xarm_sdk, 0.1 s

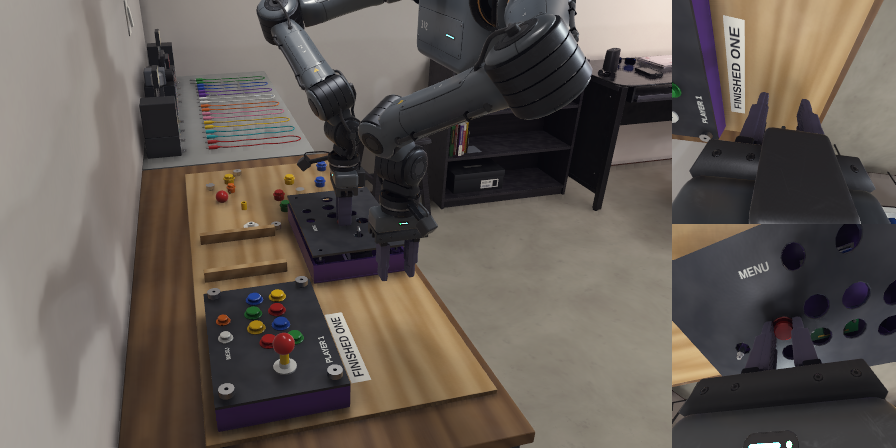R 282 -17 97, 0 0 -100, -10 -99 0, 23. L 267 298 142, 0 0 -100, -100 0 0, 40. Base. Camera 597 1168 720, -22 -86 -46, -97 25 0
right.set_servo_cartesian([281.8, -17.0, 97.1, -180.0, 0.1, -5.8])
right.set_gripper_position(212)
left.set_servo_cartesian([267.5, 298.3, 142.5, -180.0, 0.2, -89.8])
left.set_gripper_position(361)
base.move(0.0, 0.0, 0.0)

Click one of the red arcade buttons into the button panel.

right.set_servo_cartesian([281.8, -17.0, 95.1, -180.1, 0.1, -5.8])
right.set_gripper_position(158)
left.set_servo_cartesian([267.3, 298.1, 142.7, -180.0, 0.2, -89.8])
base.move(-0.1, 0.1, 0.0)
